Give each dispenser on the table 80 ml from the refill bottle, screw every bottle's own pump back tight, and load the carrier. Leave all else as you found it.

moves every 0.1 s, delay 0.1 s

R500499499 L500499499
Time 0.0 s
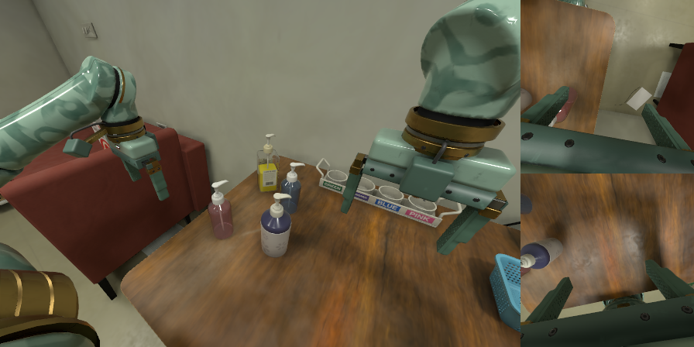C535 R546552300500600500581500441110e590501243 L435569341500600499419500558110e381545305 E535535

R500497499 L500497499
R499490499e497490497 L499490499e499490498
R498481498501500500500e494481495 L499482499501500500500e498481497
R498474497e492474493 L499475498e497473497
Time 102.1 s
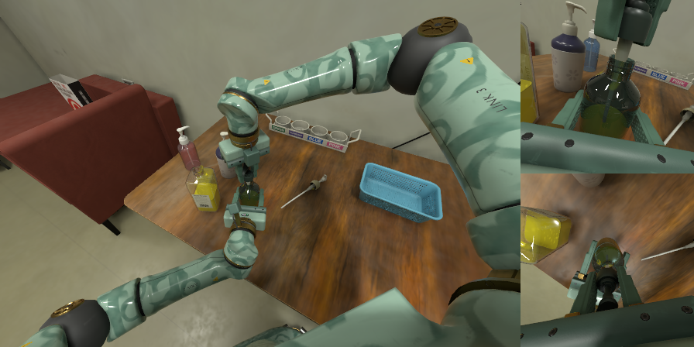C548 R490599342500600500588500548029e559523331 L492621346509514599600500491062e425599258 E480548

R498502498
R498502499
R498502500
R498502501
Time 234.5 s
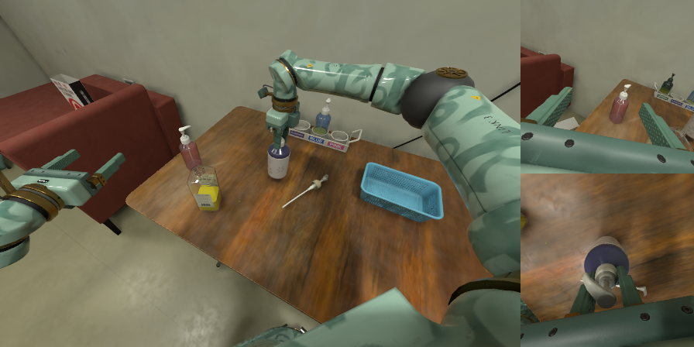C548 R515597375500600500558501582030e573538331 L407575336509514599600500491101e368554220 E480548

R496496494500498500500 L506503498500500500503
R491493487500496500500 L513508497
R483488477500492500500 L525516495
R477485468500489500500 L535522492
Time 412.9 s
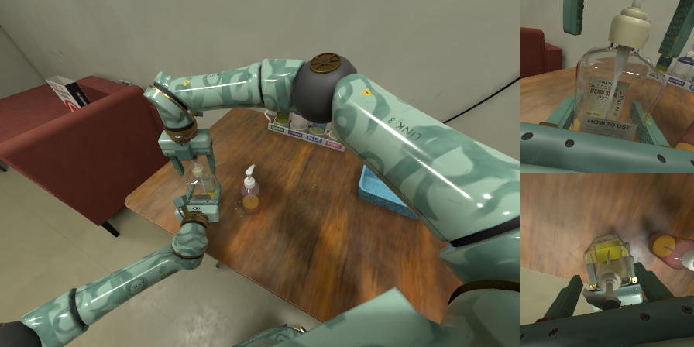C548 R455598346500600500597500524077e523531324 L456620351498514599600500502072e405595250 E480548

R500499499500488500500
hold
R500500500500500500460
R500500500500500500460
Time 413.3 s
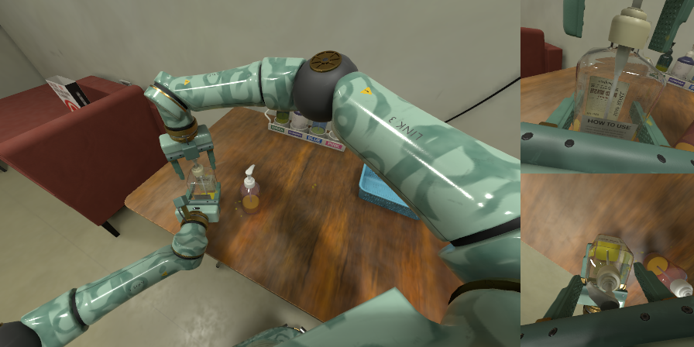C548 R455598346500600500590500543074e523530324 L456620351498514599600500502072e405595250 E480548

R500500500500500500465
hold
hold
hold
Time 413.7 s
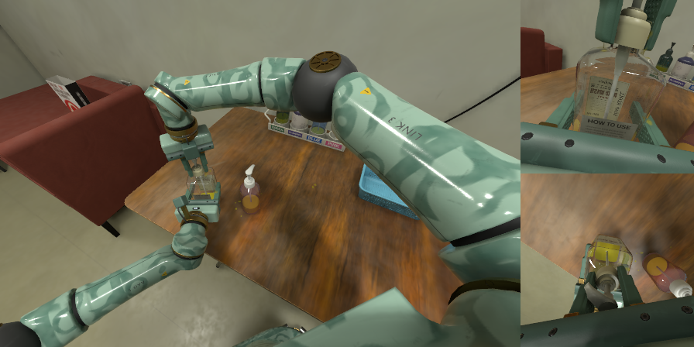C548 R455598346500600500590500543031e523530324 L456620351498514599600499502072e405595250 E480548

hold
R500500499500500500504
hold
hold
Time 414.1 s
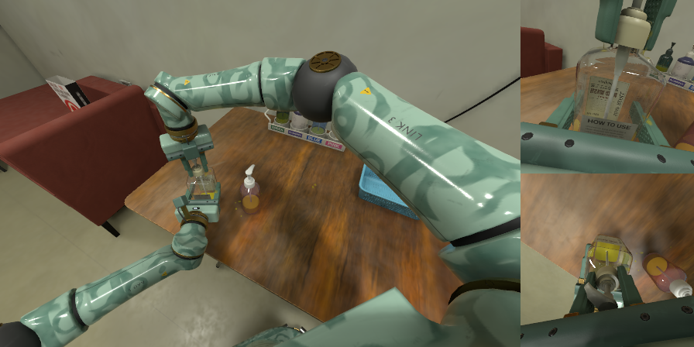C548 R455598346500600500590500543031e523530324 L456620351498514599600499502072e405595250 E480548

hold
hold
R499500499500522500492
R499500499500544500500
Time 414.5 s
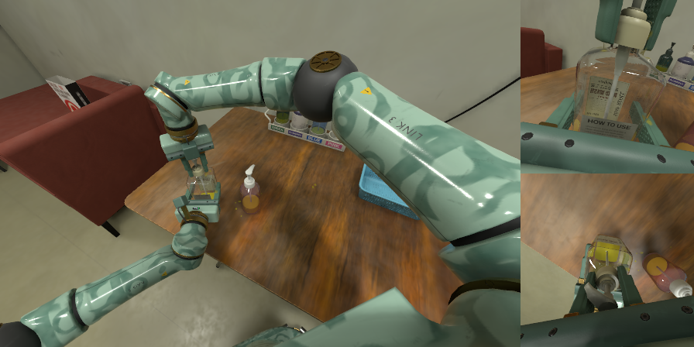C548 R455598346500600500591500540031e523530324 L456620350498514599600499502072e405595250 E480548

R499500499500554500500
R499500499500555500500
R499500499500555500500
R499500499500555500500
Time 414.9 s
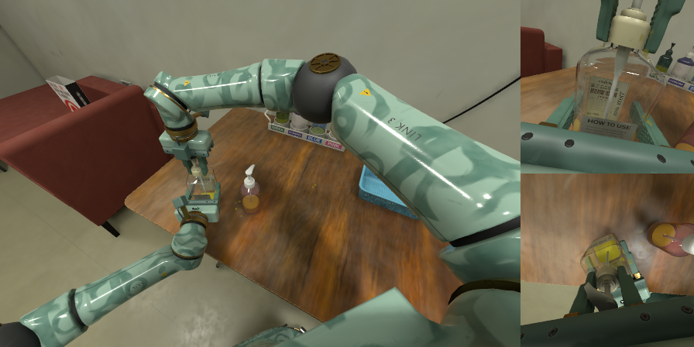C548 R455598346500600500597500475031e523531324 L456620350498514599600499502072e405595250 E480548

R499500499500555500500
R499500499500555500500
R499500499501555500500
R499500499501555500500
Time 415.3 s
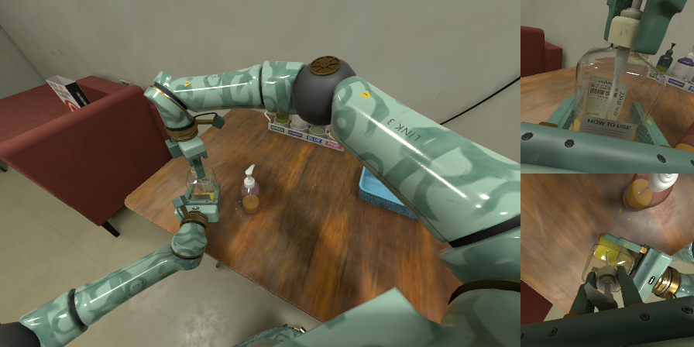C548 R455598346500600500542500409031e523532324 L456620351498514599600498502072e405595250 E480548

R499500500500555500500e502508501
R499500500500555500500
R499500500500555500500
R499500500501555500500
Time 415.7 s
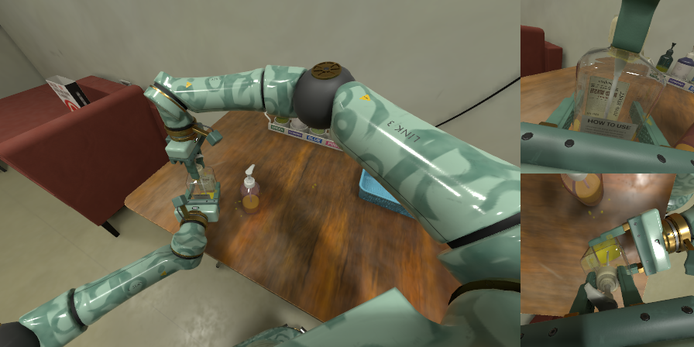C548 R455598346500600500465500406031e524534325 L456619350498514599600498502072e404595250 E480548

R499500500501555500500
R499500500500556500500 L502500499
R499500500500555500500
R499500500500555500500
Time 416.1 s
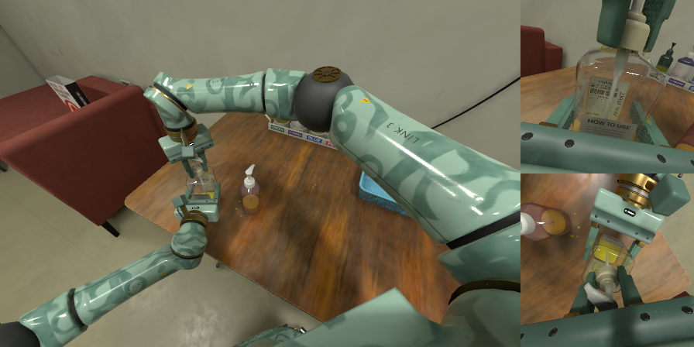C548 R455598345500600500409500459031e524536325 L456619351498514599600498502072e404595250 E480548

R499500500500555500500
R500500501500556500500
R500500501500555500500
R500500501500555500500
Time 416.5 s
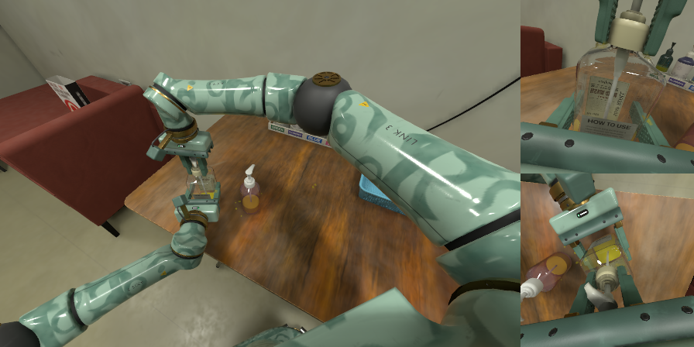C548 R455598345500600500407500536031e524538325 L456619351498514599600499502072e405595250 E480548

R500500500501555500500
R500500500501554500500
R500499500500548500500
R500499501500541500500e500509499
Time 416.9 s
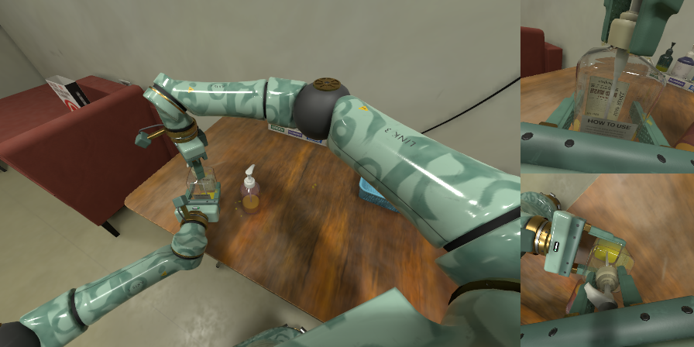C548 R455598345500600500458500591031e525540325 L456619350498514599600499502072e405595250 E480548

R500499500500537500500
R500499500500536500500
R499499500500537500500
R499499500500535500500
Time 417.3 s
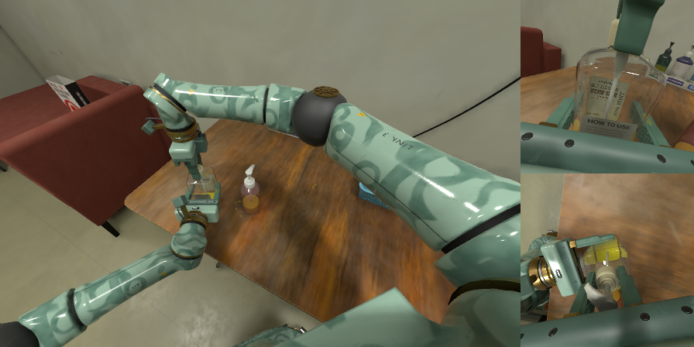C548 R455599346500600500502500600031e525543325 L456619350499514599600499501072e404594250 E480548

R500499500500525501500
R501500500499514500500
R501500499
hold
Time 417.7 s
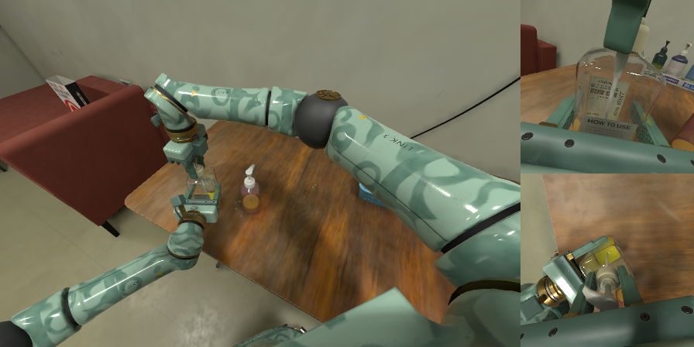C548 R455598346498600502530499595031e525544325 L457619350503515599600498498072e403593250 E480548

hold
R501500498498504498500
R501500499498502499500
R501500499497501499500
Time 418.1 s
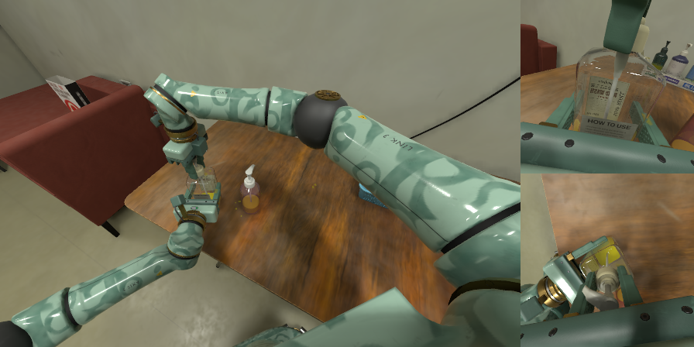C548 R455598346499600502529498596031e526544325 L457619350502515599600498498072e403594250 E480548

hold
R501500498498503498500
hold
hold
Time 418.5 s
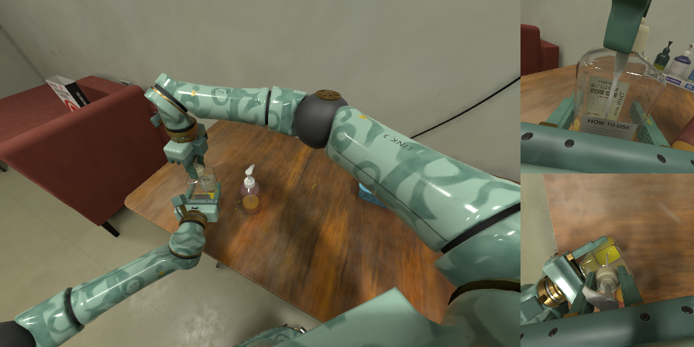C548 R455598346499600502528498596031e526544325 L457619350501515599600498499072e404594250 E480548

hold
hold
hold
hold
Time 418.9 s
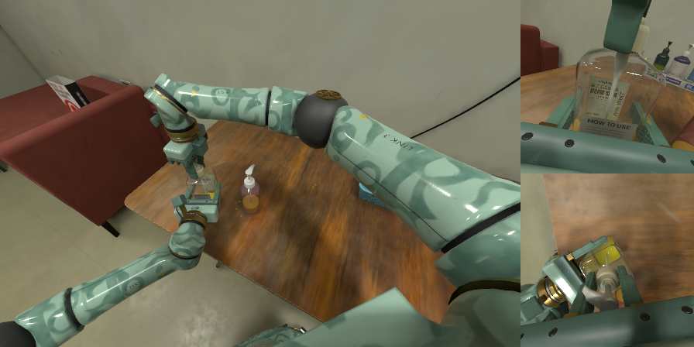C548 R455598346499600502528498596031e526544325 L457619350501515599600498499072e403594250 E480548

hold
hold
L500500500500500500500
hold
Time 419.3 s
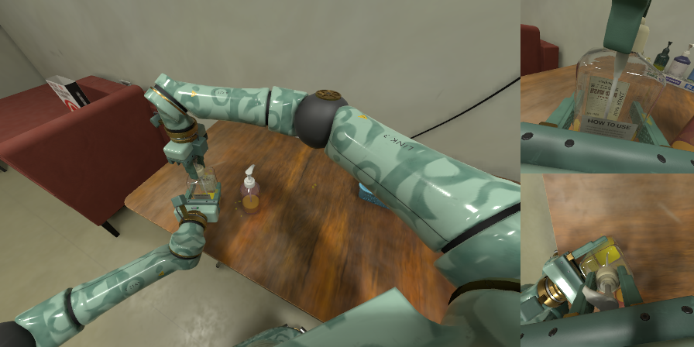C548 R455598346499600502528498596031e526544325 L457619350501515599600498499072e403594250 E480548

hold
hold
L500500500500498500528
hold
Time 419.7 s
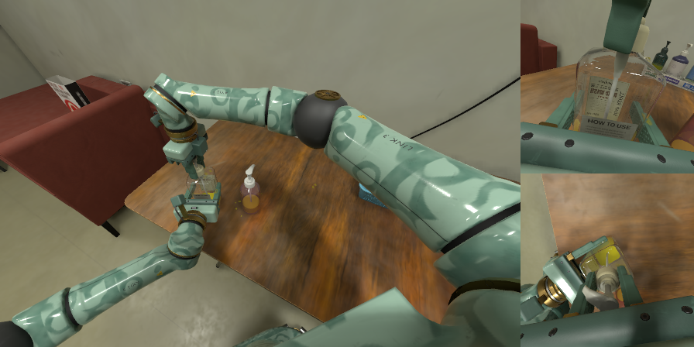C548 R455598346499600502529499596031e525544325 L457619350502515599600498498072e403593250 E480548

hold
hold
hold
R501500499 L500499498501498501500
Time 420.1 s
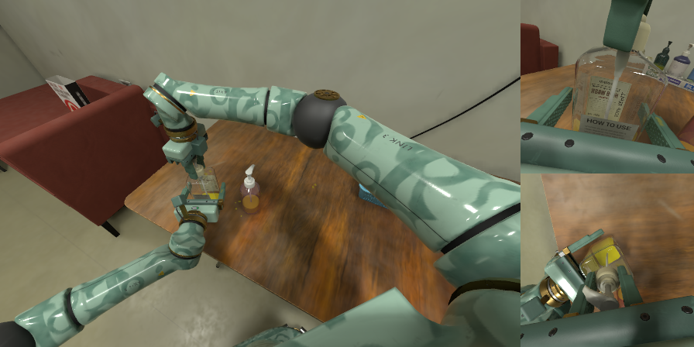C548 R455598346499600501531499595031e525544325 L457620350501515599600498499100e404594250 E480548

R500497500 L499499495501497502500
R500487500 L500498487501498502500
R499474501499500500500 L500495477
R499458502499500500500 L499492466
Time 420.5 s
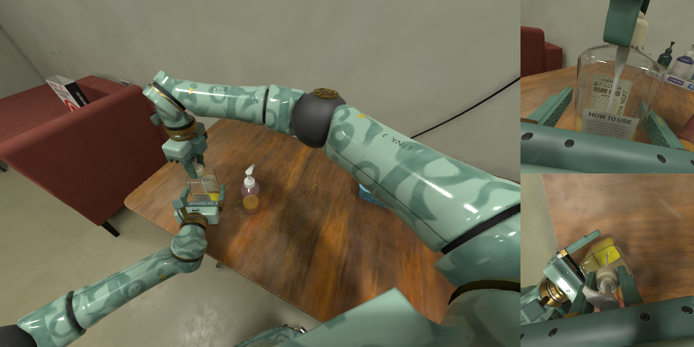C548 R455595346500600500531500595031e524541325 L457619347498514599600500502100e403596246 E480548

R499447503499500499500 L496489460500501500500
R502441505 L489482465500502500500
R507440506499500499500 L482475474500504500500
R515442508 L475467485501505500500
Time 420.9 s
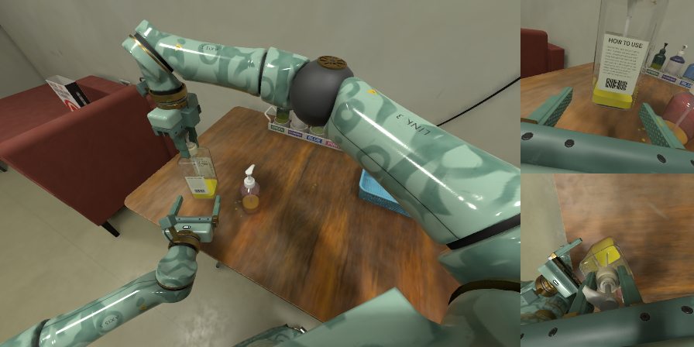C548 R455573348501600498531501595031e522526323 L454613332500515599600500500100e393593236 E480548

R522445509500499500500 L470463493501506500500e462464488
R529452510 L465461498500505501500
R535461512500499500500 L463463501500504501500
R543475514 L462466505
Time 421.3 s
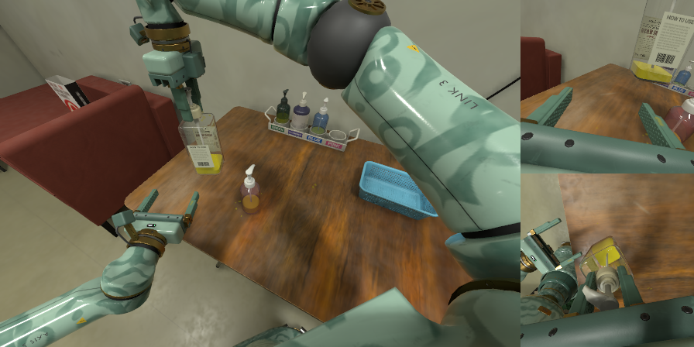C548 R463554351501600498530502595031e527515322 L442600329507514599600500493100e382581232 E480548

R551486516500499499500 L460467508
R557495518 L459468509
R558499518499499500500 L459469509
R558502517499499500500 L461471509500500500500
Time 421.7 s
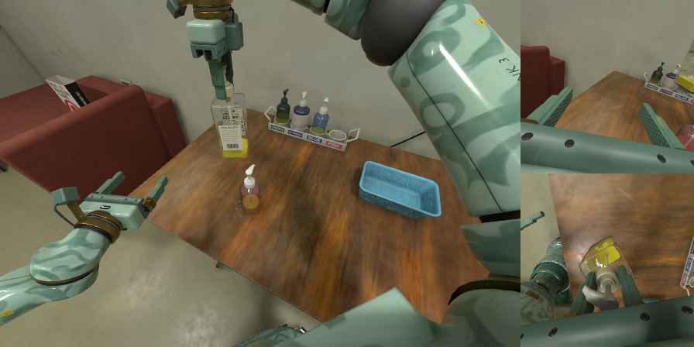C548 R486546358501600498528502596031e550511327 L424585332509514599600500491100e371564224 E480548

R557506517499499499500 L464473508
R553515516500499499500 L473479506
R550524515 L482486503
R547533513500499500500 L492494502
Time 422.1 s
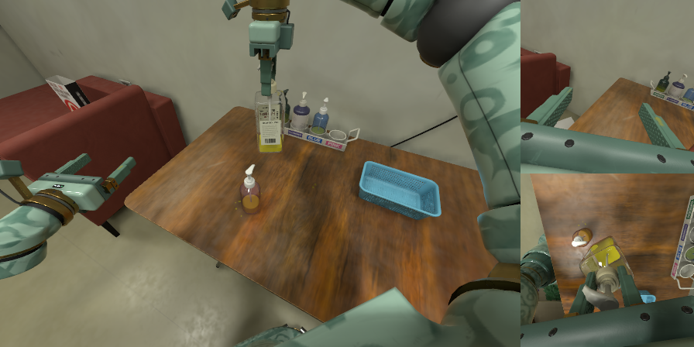C548 R509551366501600498527502596031e569514328 L411575336509514599600500491100e368556221 E480548

R545538512499499500500
R543540511
R543540511500499499500 L500500499
R543540511
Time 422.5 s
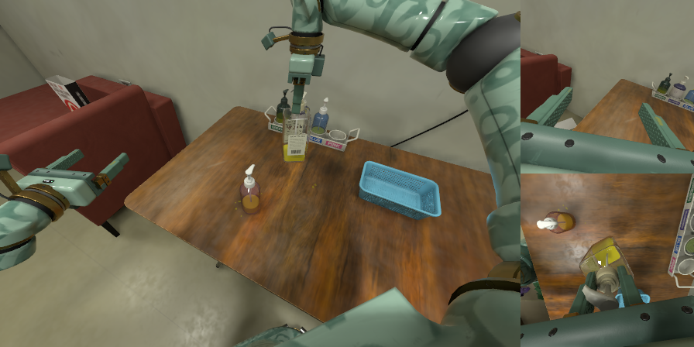C548 R525565371501600497526502597031e581522327 L409574336509514599600500491100e368556220 E480548

R543539511500498500500
R541538511
R537535510
R529526507
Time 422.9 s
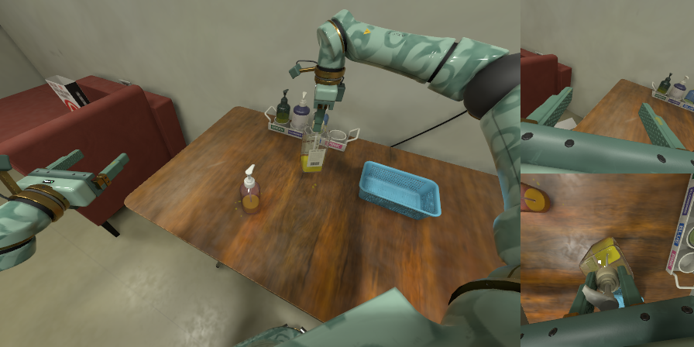C548 R545584376501600498524502597031e593533323 L409574336509514599600500491100e368556220 E480548

R519517505
R509507502 L500499499
hold
R500499499500499500500
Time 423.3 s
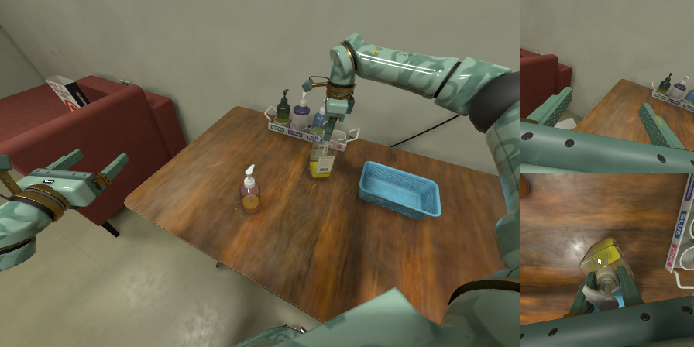C548 R552590379501600498524502597031e596535322 L409574336509514599600500491100e368556220 E480548

hold
hold
hold
B501500501
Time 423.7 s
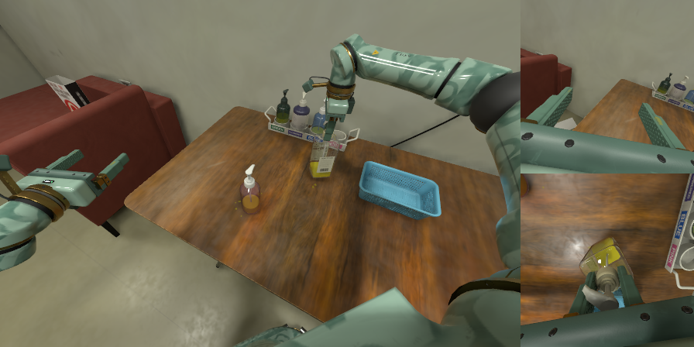C548 R552591379501600498523502597031e596535322 L409574336509514599600500491100e368556220 E480548

B502501502
R500499500 B505503503
B507505505
B509506507
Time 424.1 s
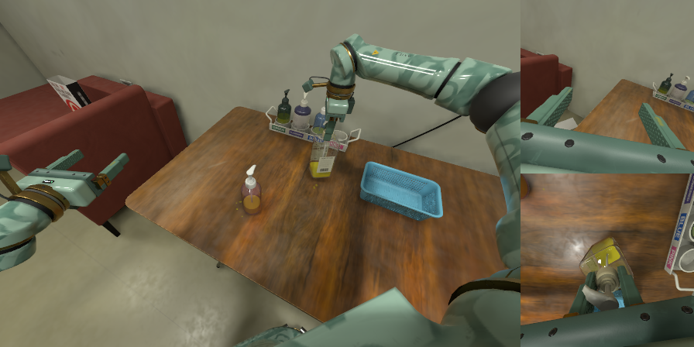C548 R552590379501600498523502597031e595535322 L409574336509514599600500491100e368556220 E480548

B511507509
B514508511
B516509512
B517510513
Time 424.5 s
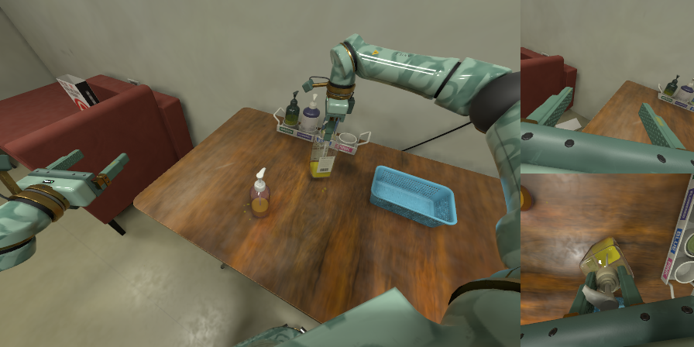C548 R552590379501600498523502597031e594535323 L409574336509514599600500491100e367556221 E480548

B519512515
B521513516
B522513517
B523514518
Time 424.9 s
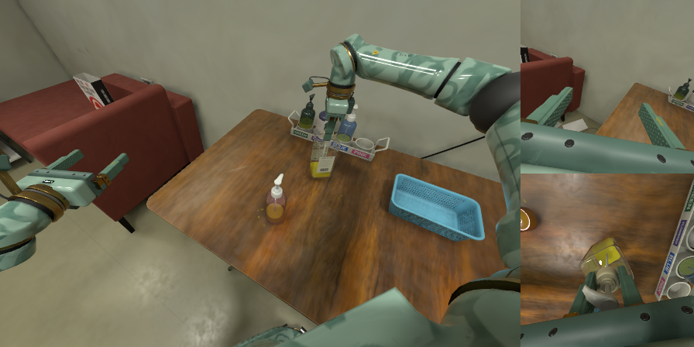C548 R552590379501600498523502597031e595535322 L409574336509514599600500491100e368556220 E480548

B524515519
B526516520
B526516521
B526516521
